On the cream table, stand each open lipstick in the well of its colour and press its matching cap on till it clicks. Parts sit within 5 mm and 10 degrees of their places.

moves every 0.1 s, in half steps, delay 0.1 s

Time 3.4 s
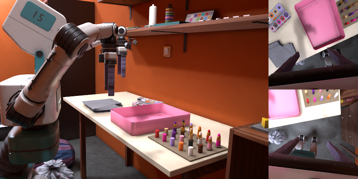C510 R472547510500600500522500402128e451493439 L479541621500600500522500403128e410502617

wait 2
L498498504500498500500
L495494507501496498500
L493490512500494496500
L488488517501490494500
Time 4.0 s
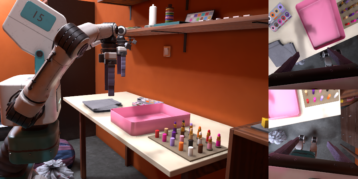C510 R472547510500600500522500402128e451493439 L479540622501600500524500403128e409502617

L487486520501488494500
L483482523501486494500e473492508
L478480530500484491500e466490507
L475478533498482490500e460492511
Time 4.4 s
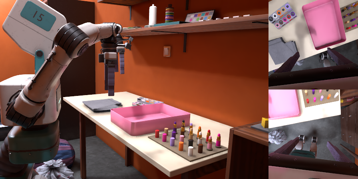C510 R472547510500600500522500402128e451493439 L475536627506600501534499406128e404501619

L471478535499478488500e457496514
L469478536499476488500e451498516
L463478538497474488500e447500516
L461480539495474487500e444502517
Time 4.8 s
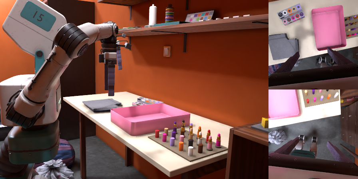C510 R472547510500600500522500402128e451493439 L469531634515599501549493413128e395500622

L460482541493472486500e442508518
L458486540490472483500e439512519
L457490538488470482500e435518519
L458494536486470483500e438522521
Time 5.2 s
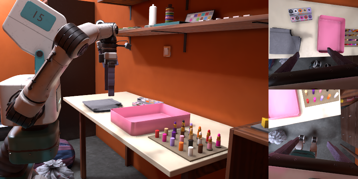C510 R472547510500600500522500402128e451493439 L460528643527596499565481426128e381501626

L459500534485472485500e441528520
L462506531481472483500e441534520
L467508525479472482500e443542521
L472512518478474481500e448548523
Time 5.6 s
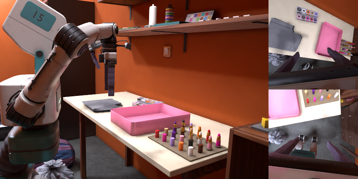C510 R472547510500600500522500402128e451493439 L451528650541591494575463446128e368508631

L477518512475476482500e454552521
L486520507472478483500e461556520
L495520498471482483500e469560521
L502514490472486483500
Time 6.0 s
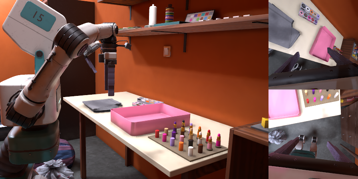C510 R472547510500600500522500402128e451493439 L447532653555582485577444469128e357520635

L504502486475490482500
L505490483480496480500
L509482475483500479500
L513476471483502479500
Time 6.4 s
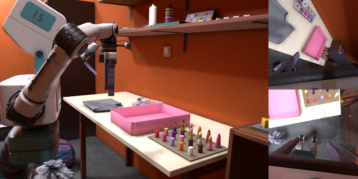C510 R472547510500600500522500402128e451493439 L448531649567570475568428485128e354534640

L518474464483504479500
L529488460485508485500
L546522461487512494500e541540516
L561554461489514504500e556540516
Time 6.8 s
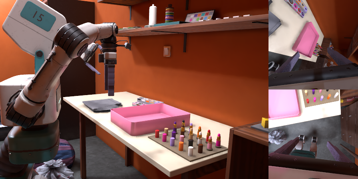C510 R472547510500600500522500402128e451493439 L454528641574557464558419491128e358545644

Re500498500 L569566454493516510500e564534513
L570560441500518511500e566524509
Re501498498 L569552428504520511500e569512507
Re500502500 L564550424506520511500e567502501
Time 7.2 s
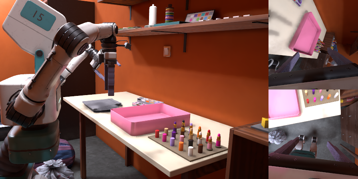C510 R472546510500600500522500402128e451493439 L468541629565560453562423486128e371553646

Re498504499 L558542423510520511500e566494499
Re499502497 L554538419515520511500e568486495
L547534418518520508500e565480492
L539530421521520507500e555472489
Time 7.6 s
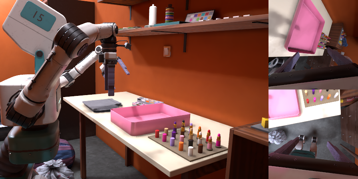C510 R472547510500600500522500402128e451493439 L481550612552570450565430469128e387552646

L534528428523518508500e557464486
L529526434525514507500e551460483
L524526441525514507500e546458481
L518522449528512506500e538452479
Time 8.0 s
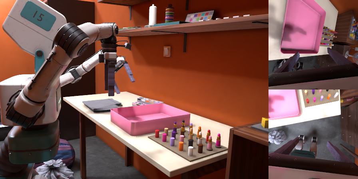C510 R472547510500600500522500402128e451493439 L488557596541581458563442449128e399544643

L515520461531510505500e532448477
L511518470531508503500e528448475
L510518478530508502500e524452476
L508514486530506502500e518450475
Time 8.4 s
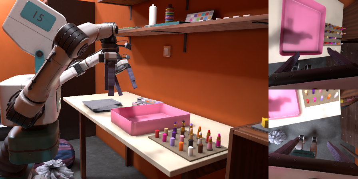C510 R472547510500600500522500402128e451493439 L491561588535590476561458433128e407533638

L507512494530504502500e514450473
L504508500528502501500e510454474
L504506506526502501500e507456475
L503502512524500500500e502458477
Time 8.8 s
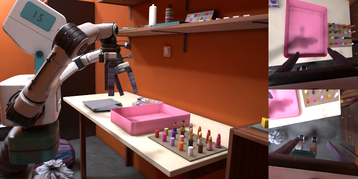C510 R472547510500600500522500402128e451493439 L493564587533594495559475423128e410523632

L502500516524500500500e502460477
L502498516522498501500e499466478
L501496518520498500500e499468478
L501496518518498499500e497472481
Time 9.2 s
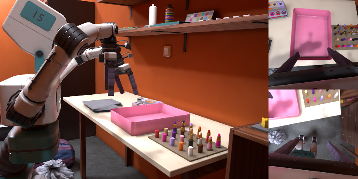C510 R472547510500600500522500402128e451493439 L493564591533594512560489421128e411514627

L500496515516498498500e497476483
L498496514513498499500e498480486
L499494513511498500500e496484489
L500496509507498499500e498488490
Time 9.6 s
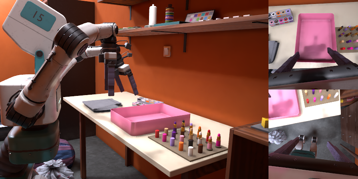C510 R472547510500600500522500402128e451493439 L493562594533591523561498421128e410509623

L501498507504500500500e498492495
L500498504502500501500
hold
hold
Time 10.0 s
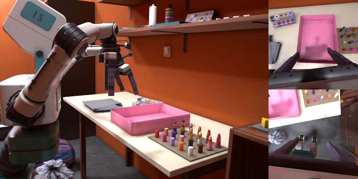C510 R472547510500600500522500402128e451493439 L493562595533591526561500421128e410507622

hold
B506500495
B519500483
B535499470
L507504499 B547498461
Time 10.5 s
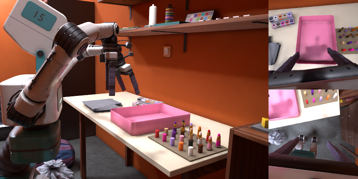C510 R475546508500600500520500402128e453493438 L497561594534591525560500420128e415507622

B551498457
R501500498 B546499460
B535499469
B520499483
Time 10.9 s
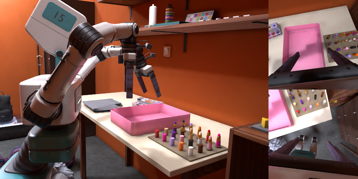C510 R496547500500600500508500400128e464493433 L529562582536591521549500413128e450507620

R496498501 L496498501 B509500500
B513500519
B528501537
R508504502 L505504504500500500500 B543502551
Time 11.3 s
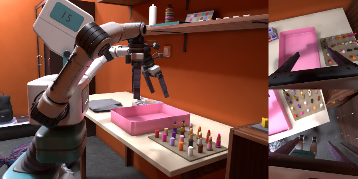C510 R502546499500600500507500400128e471493433 L536561581537591521549500413128e458507620

R508504502 B550503558
L499500504 B550502558
B543502551
B531501537
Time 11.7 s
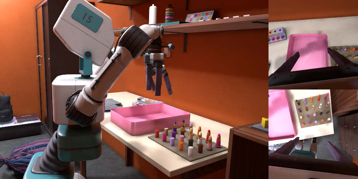C510 R523547518500600500523500403128e503493447 L543562605533591526563500422128e459507630

L499498497 B515501518
hold
L498498495
hold
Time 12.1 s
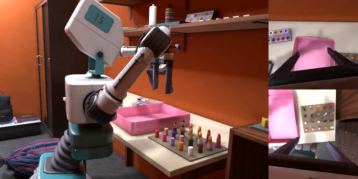C510 R531547528500600500530500405128e516493455 L545562615531591528568500427128e459507634

L502502501
hold
hold
R507502479 L501502489500500500460
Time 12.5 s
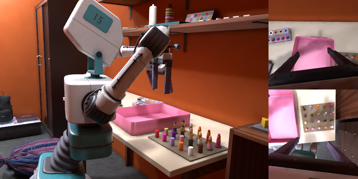C510 R531547527500600500530500405128e516493455 L544562614531591529568500426128e459507634

R517504457 L506506476500498500460
R528506433 L510510460499496502460
R533508415e500520429 L512512449
R536508406e494524424 L514516441497496501500
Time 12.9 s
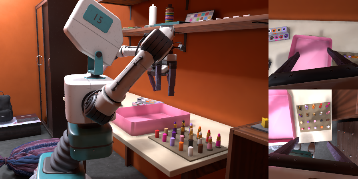C510 R535548516500600500530500405128e517495447 L546564608530591529569500428116e462506631

R536506406e495530426 L514518437497494501460
R537508407e495534431 L514520437496494503460
R537508408e492534436 L516520438496496503468
R535508407e490536440 L515518440499496502500
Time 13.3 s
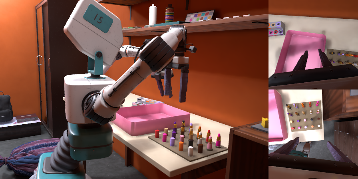C510 R543549495500600501530501405128e516502430 L549568594527592528572500431038e471504623

R535508407e490536444 L513520439499494502500
R537508407e489536449 L514522437497494501500
R537508407e489538453 L515524440497496501500
R535506407e488536459 L515528440497496501500
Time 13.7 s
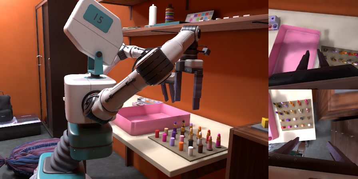C510 R551551475500600501530501405128e513510417 L552572581525593529575500434035e479503614

R535506407e488534464 L515528440497496501500
R537508408e488532468 L513532443496494503500
R537508408e485524473 L513536448
R537508408e480514478 L512540454497496501500
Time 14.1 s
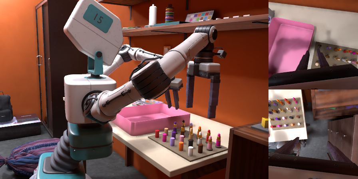C510 R559553454500600501530501405128e511518409 L555579568522593528578500437035e487505604

R535506412e482506483 L509540464497496501500
R529506427e486504488 L505536478499496502500
R520504447e492502493 L503526490
R511502472e496500498 L499516497
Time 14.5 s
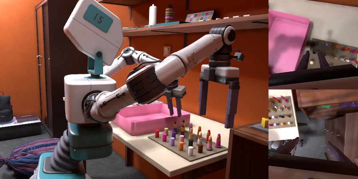C510 R566555437499600501530501405128e507521405 L557587561520594528579501439035e493509597

L498504499498500499500
L500500500
hold
L502502501
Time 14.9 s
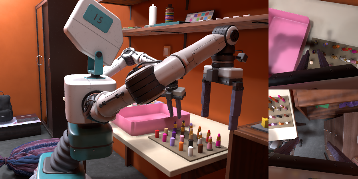C510 R566555435500600500530500405128e507521404 L557588561521594527579500439035e493510597

L501518503
L499536502
L500552500
L500560500e514518496
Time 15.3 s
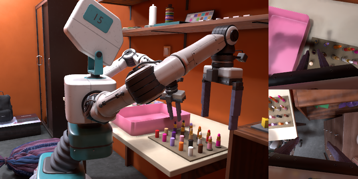C510 R566555435500600500530500405128e507521404 L557594561521594527580500439035e494511598

L500556500
L498544499
L500524500
L500508500
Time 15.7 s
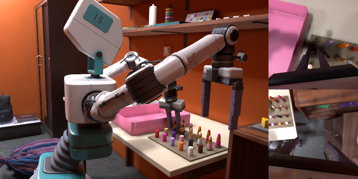C510 R566555435500600500530500405128e507521404 L557605561521594527580500439035e497515597

hold
L500500500500500500465
hold
hold
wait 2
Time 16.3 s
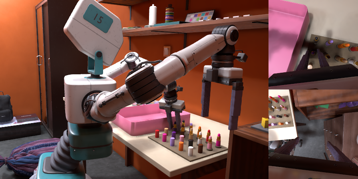C510 R566555435500600500530500405128e507521404 L557605561521594527579500439028e497516597

hold
L500496500
L500476500
L500452504500502500500
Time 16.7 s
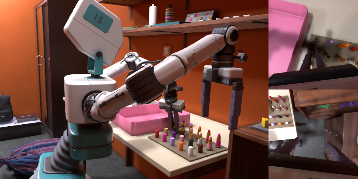C510 R566555435500600500530500405128e507521404 L557604561521594527579500439018e497516597

L498428517
L495414534500502500500e466462525
L491420554500504500500e457464540
L488434576502504501500e456476556
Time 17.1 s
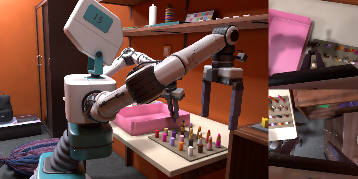C510 R566555435500600500530500405128e507521404 L556588566522594526578499438018e492510601

L487452591502504501500e454486564
L486466597e453494565
L485478601500502500500e453502565
L485486601500504500500e454508564
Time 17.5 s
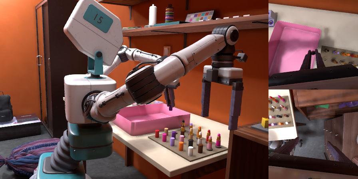C510 R566555435500600500530500405128e507521404 L553578586522594526576500436018e482506615

L487490602502504501500e454512559
L486494604502502501500e454516555
L485498603502502501500e453518552
L485502603500504500500e454522550
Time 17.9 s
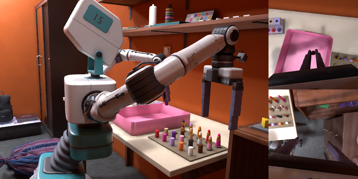C510 R566555435500600500530500405128e507521404 L550577609523594525575500433018e471509628

L485504603e454524546
L486506604502502501500e458526539
L485508601502504501500e463526534
L485508601e464526533
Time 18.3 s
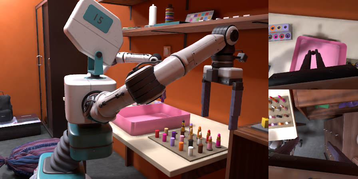C510 R566555435500600500530500405128e507521404 L547578632523594524573500431018e461515639

L485510603501502498500e466526529
L486514604503504499500e469530527
L485516601502504501500e477542526
L486518600
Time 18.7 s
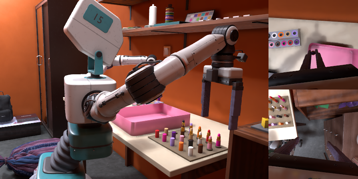C510 R566555435500600500530500405128e507521404 L543580655524594524571500429018e453521645

L486524600500502500500
L487528598501504498500
L486540593501504498500
L488550585
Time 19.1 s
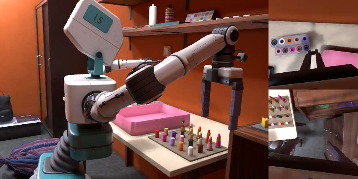C510 R566555435500600500530500405128e507521404 L540586676525594523569500428018e450529650

L491552561502502501500e500516504
L494544536e503512504
L499524515503502499500e498510504
hold
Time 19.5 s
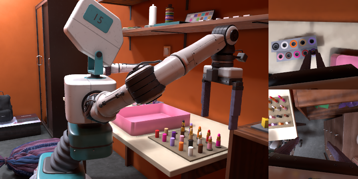C510 R566555435500600500530500405128e507521404 L539596688525594523568500427018e450534651

hold
hold
hold
L502508496
L503516495
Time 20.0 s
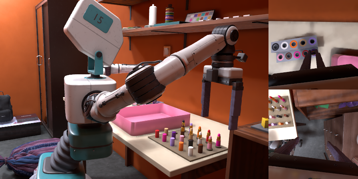C510 R566555435500600500530500405128e507521404 L539597688525594523568500426018e449534651

L502526496
L500532500
L499530502
L500524500
